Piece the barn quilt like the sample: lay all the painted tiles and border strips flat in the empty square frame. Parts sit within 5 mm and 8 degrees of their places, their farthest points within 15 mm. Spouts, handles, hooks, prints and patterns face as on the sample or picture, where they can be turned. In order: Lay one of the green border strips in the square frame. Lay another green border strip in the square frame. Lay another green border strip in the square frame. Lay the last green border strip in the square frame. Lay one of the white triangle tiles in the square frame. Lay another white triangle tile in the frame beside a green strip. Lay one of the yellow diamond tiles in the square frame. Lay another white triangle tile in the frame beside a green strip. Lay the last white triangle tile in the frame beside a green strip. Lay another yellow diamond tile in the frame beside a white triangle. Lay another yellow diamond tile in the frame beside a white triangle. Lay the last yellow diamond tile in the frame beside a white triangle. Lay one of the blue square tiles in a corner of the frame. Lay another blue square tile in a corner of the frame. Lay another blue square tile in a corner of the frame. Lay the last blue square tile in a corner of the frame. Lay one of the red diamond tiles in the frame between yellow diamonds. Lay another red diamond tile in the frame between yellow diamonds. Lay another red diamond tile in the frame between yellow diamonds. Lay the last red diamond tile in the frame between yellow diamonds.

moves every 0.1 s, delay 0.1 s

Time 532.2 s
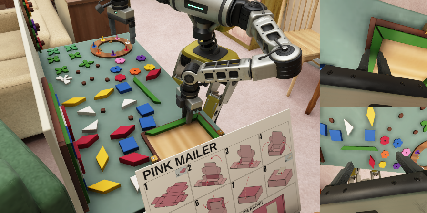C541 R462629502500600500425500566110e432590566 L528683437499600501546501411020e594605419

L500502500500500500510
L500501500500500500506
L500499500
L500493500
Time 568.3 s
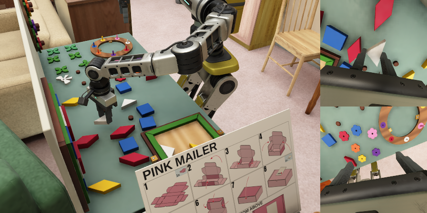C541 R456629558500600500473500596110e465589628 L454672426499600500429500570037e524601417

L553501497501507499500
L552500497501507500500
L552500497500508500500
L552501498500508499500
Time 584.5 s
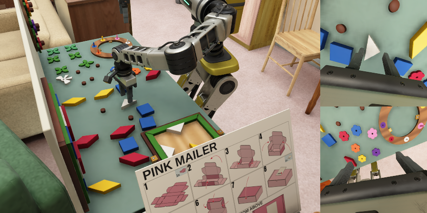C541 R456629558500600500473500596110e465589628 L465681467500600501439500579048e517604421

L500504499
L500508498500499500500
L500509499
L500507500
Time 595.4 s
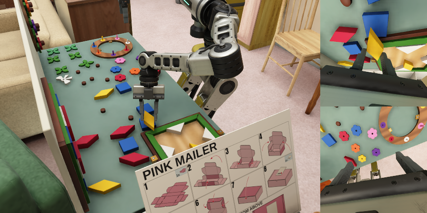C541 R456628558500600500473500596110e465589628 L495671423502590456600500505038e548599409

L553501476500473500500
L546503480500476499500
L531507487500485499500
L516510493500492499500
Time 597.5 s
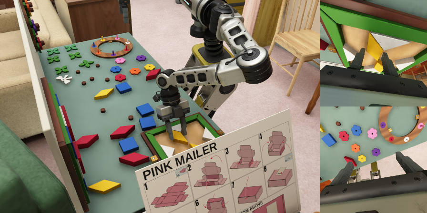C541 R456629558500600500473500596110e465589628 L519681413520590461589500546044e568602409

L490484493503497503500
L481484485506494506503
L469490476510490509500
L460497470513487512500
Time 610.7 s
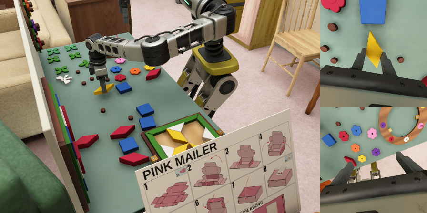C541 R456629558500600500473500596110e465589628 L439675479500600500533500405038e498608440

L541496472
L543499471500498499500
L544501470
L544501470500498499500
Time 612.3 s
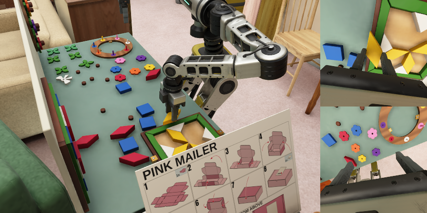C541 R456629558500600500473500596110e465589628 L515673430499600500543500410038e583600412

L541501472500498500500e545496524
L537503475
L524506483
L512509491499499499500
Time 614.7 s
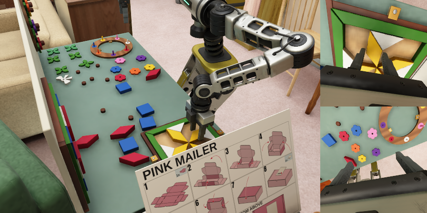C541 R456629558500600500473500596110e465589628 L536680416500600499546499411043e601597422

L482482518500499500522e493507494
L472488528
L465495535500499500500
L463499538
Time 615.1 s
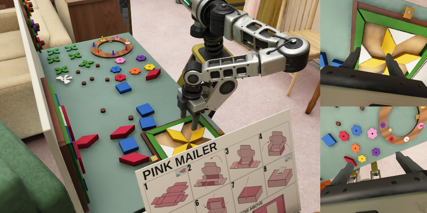C541 R457629558500600500473500596110e465589628 L526674426500600499546499411065e597599419

L463500538501499500500
L463500538
L463500538
L463500537500499501500
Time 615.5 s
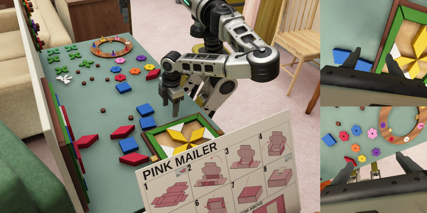C541 R456629558500600500473500596110e465589628 L509674442500600500547500412065e574601410

L462500538500498501500e436503500
L462500538
L462499538501499500500
L463500538501499500500
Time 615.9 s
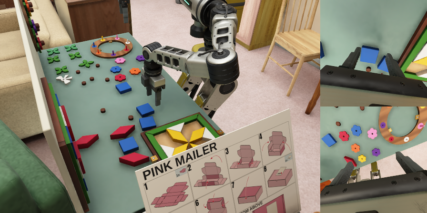C541 R456629558500600500473500596110e465589628 L492674459500600500549500413065e546603409

L463500538
L463500538500499500500
L463499538
L463499538e457500530
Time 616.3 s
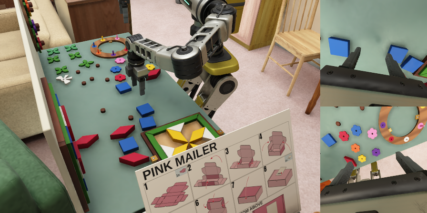C541 R456629558500600500473500596110e465589628 L476674476500600500551500414065e522606418

L464500537501499501500
L469505532
L476510524
L486513514
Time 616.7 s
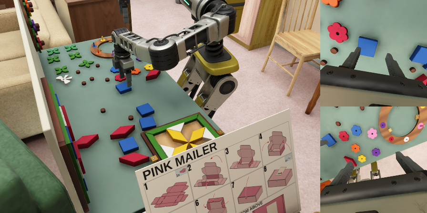C541 R456629558500600500473500596110e465589628 L461675491500600500552500414065e504607432

L494514506
L499510501
hold
hold
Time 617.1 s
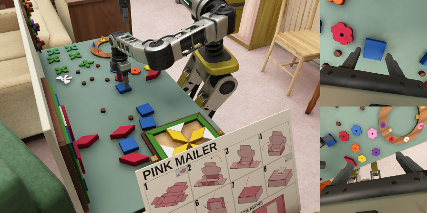C541 R456629558500600500473500596110e465589628 L458680493500600501551501414065e501611436

hold
L500505500500499500500
L500509499
L500510499
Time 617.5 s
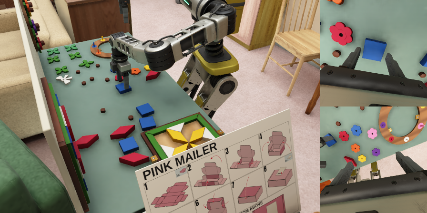C541 R456629558500600500473500596110e465589628 L458682493500600501552501415065e501611436

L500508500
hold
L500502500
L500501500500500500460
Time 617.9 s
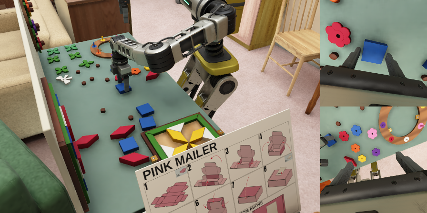C541 R456629558500600500473500596110e465589628 L458684493500600501552501415065e501613437

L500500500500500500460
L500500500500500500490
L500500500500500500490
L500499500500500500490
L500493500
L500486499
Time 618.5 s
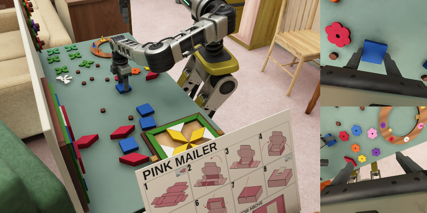C541 R456629558500600500473500596110e465589628 L458684493500600501552501415055e501613437

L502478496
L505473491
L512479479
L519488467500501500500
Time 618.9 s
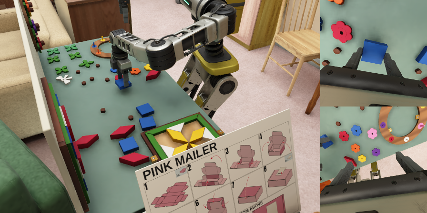C541 R456629558500600500473500596110e465589628 L459675491499600501552501415056e503608434

L523495459500501500490
L525498456499501499490
L526500456499501499490e540492472
L525500456500501500500
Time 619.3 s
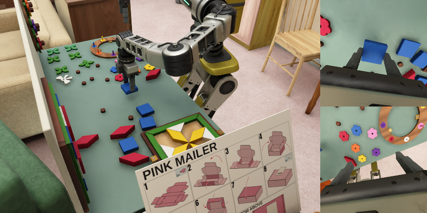C541 R456629558500600500473500596110e465589628 L469672474500600500551500414055e517606421

L525500456500501500500
L525500455
L525500455500502499500
L526500456
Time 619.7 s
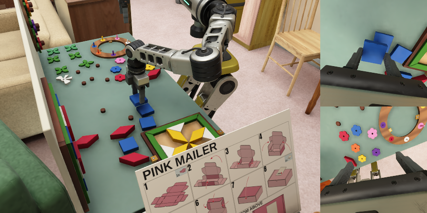C541 R456629558500600500473500596110e465589628 L481672455499600500550501413055e537604411

L526500456499501500500
L525500456499501500500
L525500455
L525501456500501500500
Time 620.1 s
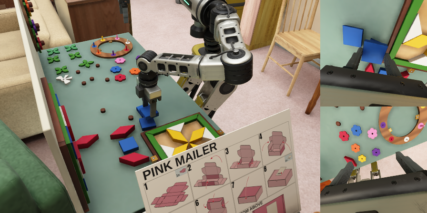C541 R456629558500600500473500596110e465589628 L492672435500600500548500412055e558603408

L523501459
L520503464
L514507475499501499500
L507509488
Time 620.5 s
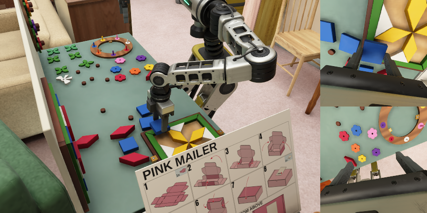C541 R456629558500600500473500596110e465589628 L503673417499600500547501412055e573601409

L502506496
hold
L500500500
hold
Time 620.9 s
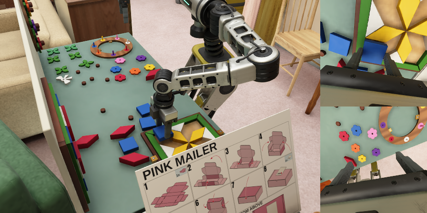C541 R456629558500600500473500596110e465589628 L505675414500600500546499411055e574601410

hold
L499503500
L499506501
L499506501
L500506500
L500508500
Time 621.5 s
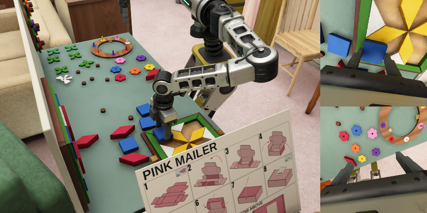C541 R456629558500600500473500596110e465589628 L504677414500600500546500411055e573602409

L500509500
L500509500
L500507500
L500504500
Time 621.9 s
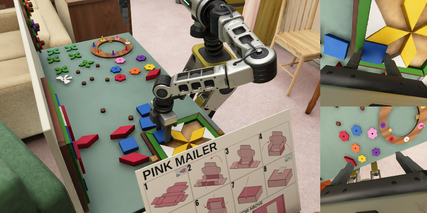C541 R456629558500600500473500596110e465589628 L504681414500600500546500411055e572602409

L500502500500500500510
L500501500500500500505
hold
hold
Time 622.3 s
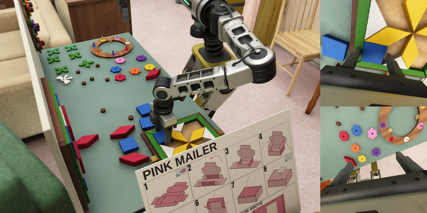C541 R456629558500600500473500596110e465589628 L504682414500600500546500411060e572602409

L500499500
L500494500
L499487502
L495483510
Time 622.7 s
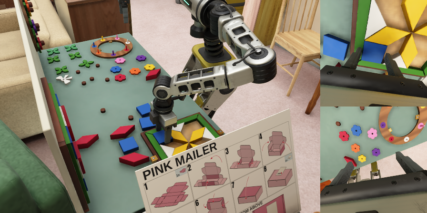C541 R456629558500600500473500596110e465589628 L504681414500600500546500411060e572602409

L491482519500499500506
L486488531
L482495541501499500500
L480499545501498500500e466501497
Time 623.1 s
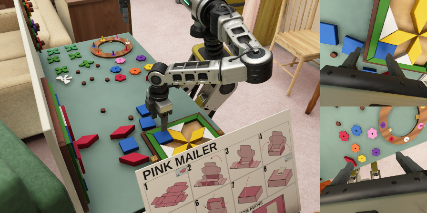C541 R456629558500600500473500596110e465589628 L499674425500600500547500412066e569602409

L480500545500498500500e462501499
L480499544e460500501
L481501543500499500500e459503504
L484506536
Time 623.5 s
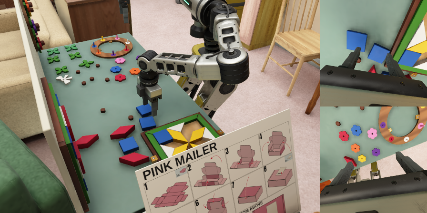C541 R456629558500600500473500596110e465589628 L490674444500600500549500413066e553603408

L488512527501499500500
L493514515
L498513505
L500508501
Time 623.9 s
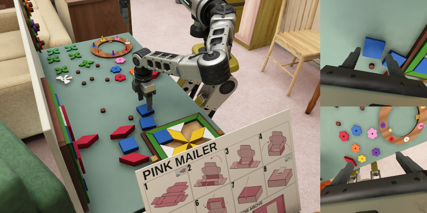C541 R456629558500600500473500596110e465589628 L486679454500600500550500413066e540605410

hold
hold
hold
L500504499
L500508499
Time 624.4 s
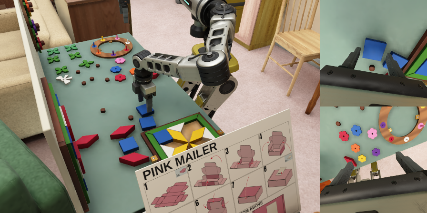C541 R456629558500600500473500596110e465589628 L486680454500600500550500413066e540606411

L500509500
L500507500
L500504500
L500502500
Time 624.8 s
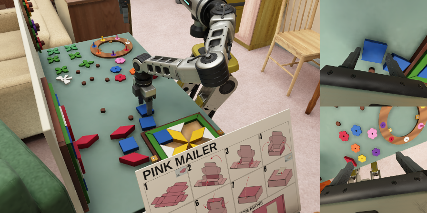C541 R456629558500600500473500596110e465589628 L486684454500600500550500413066e540608411

hold
hold
L500500500500499500460
L500500500500499500460
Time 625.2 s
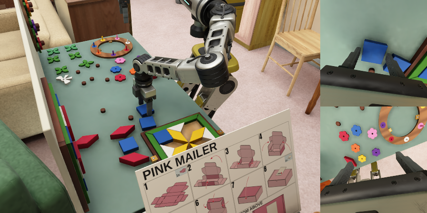C541 R456629558500600500473500596110e465589628 L486684454500600500550500413066e539608411

L500500500500500500460
L500500500500500500490
L500499500500500500490
L500492500500500500490
L500484499
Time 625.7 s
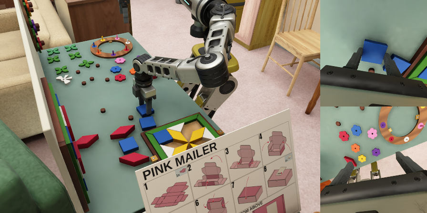C541 R456629558500600500473500596110e465589628 L486684454500600500551500414055e539608411

L504477497
L510474492
L522480482500501500500
L532489472
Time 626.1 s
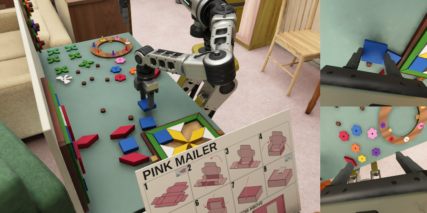C541 R456629558500600500473500596110e465589628 L489674451500600500550500414055e544605410

L538496467
L541500465500501500500
L541501465
L541500465500501499500
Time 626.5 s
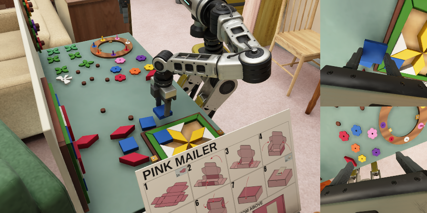C541 R456629558500600500473500596110e465589628 L506672437499600501549501413055e568602409

L541500465e553496516
L541500465499501500500e550498520
L540500465e546498522
L540500465500501500500
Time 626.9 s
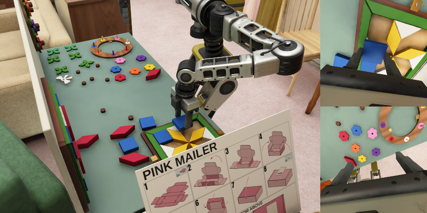C541 R456628558500600500473500596110e465590628 L525672421499600500548500412055e592600416

L541500465
L541500465500501499500
L538501466e521497518
L534503470499501500500e517500516
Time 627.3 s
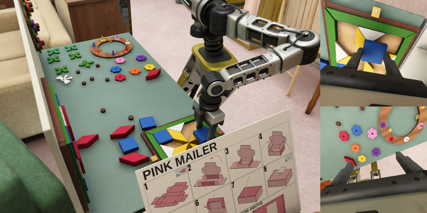C541 R456629558500600500473500596110e465589628 L543672406500600501547501412055e607597427

L523507480
L512509490
L504506496
L501502499
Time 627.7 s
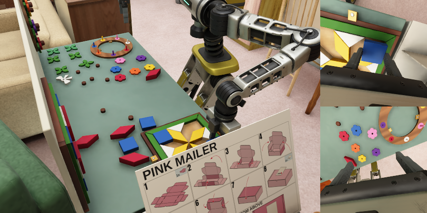C541 R456629558500600500473500596110e465589628 L552676399500600500547500411055e612597431

hold
hold
L499502501
L498505502500501500500
L498510501
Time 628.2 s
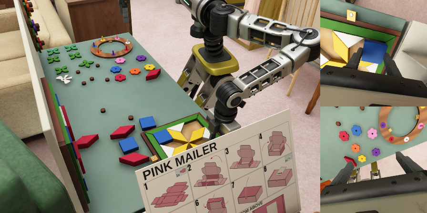C541 R456629558500600500473500596110e465589628 L552676399500600500546500411055e612597431

L500514500
L501512500
L501508500
L501505500
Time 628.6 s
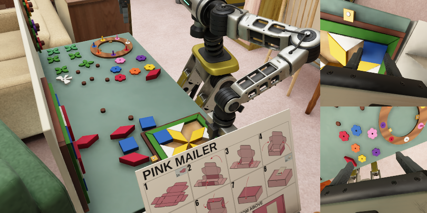C541 R456629558500600500473500596110e465589628 L551681399500600500546500411055e610597429

L500502500500500500510
L500501500500500500505
L500499500
L499492500
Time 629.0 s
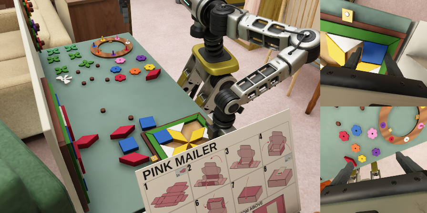C541 R456629558500600500473500596110e465589628 L552683399500600500546500411060e610597429

L496485500500502500500e502501502
L486482502500508500500e497502497
L472483503500516500506e487503488
L458490504500525500500e474504478
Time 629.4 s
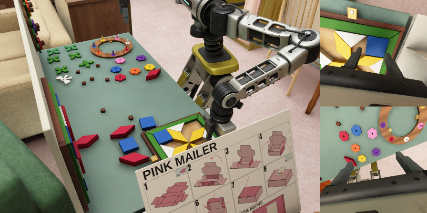C541 R457628558500600500473500596110e465589628 L547676399500600500538500407060e610597429

L448497505500530500500e462505472
L444500505500532500500e455505471
L444500506500533500500
L444499506500533500500
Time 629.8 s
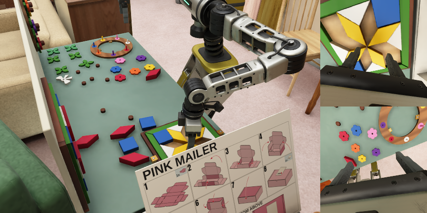C541 R456629558500600500473500596110e465589628 L524674401500600500492500400066e595599418

L444500506500533500500
L444501506500533500500
L444500506500533500500
L444500505500532500500
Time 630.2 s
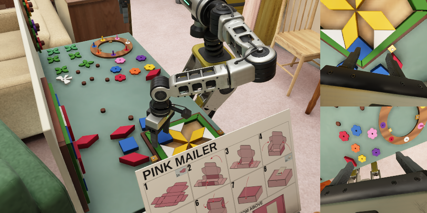C541 R456629558500600500473500596110e465589628 L499675404501600500444501417066e572601409

L445500505500531501500e448503500
L454504505500527501500e455501503
L465509504500521501500
L479514502500513500500
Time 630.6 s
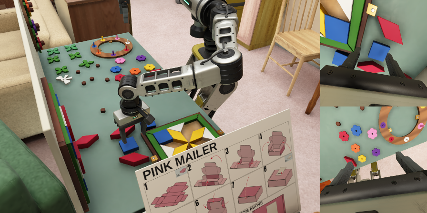C541 R456629558500600500473500596110e465589628 L477676406500600501414501449066e549603409

L491515501500506500500
L498510500
hold
hold
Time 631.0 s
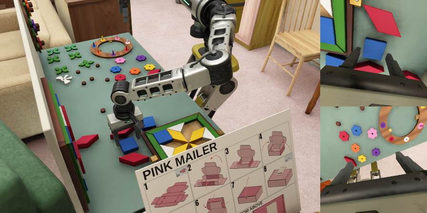C541 R456629558500600500473500596110e465589628 L473681406500600501410501456066e542605410

hold
L501504499
L501507498500499500500
L501508498
L500507499
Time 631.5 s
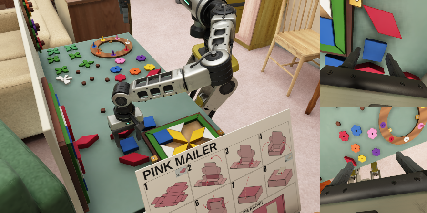C541 R456629558500600500473500596110e465589628 L474682406500600501410501456066e542605410

L500505500
hold
hold
L500500500500500500460
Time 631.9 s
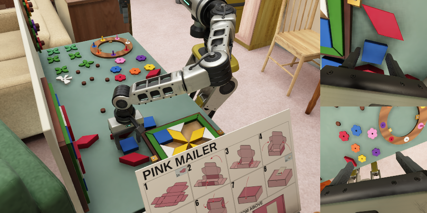C541 R456629558500600500473500596110e465589628 L474684406500600501411501455066e541606410

L500500500500500500460
L500500500500500500460
L500500500500500500490
L500499500500500500490
L500494500500500500490
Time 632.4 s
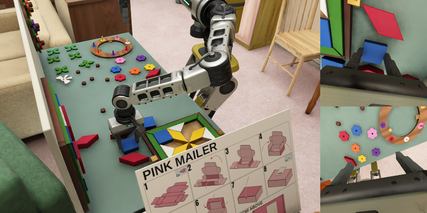C541 R456629558500600500473500596110e465589628 L474684406500600501411501455055e541606410

L500487500
L503479499
L507474497
L518479491
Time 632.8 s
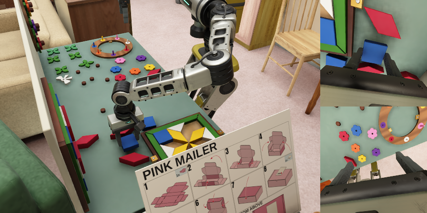C541 R456629558500600500473500596110e465589628 L474679405500600500410501455055e543604410

L530487485500500500500
L538494480
L542498479500499500500
L543500479
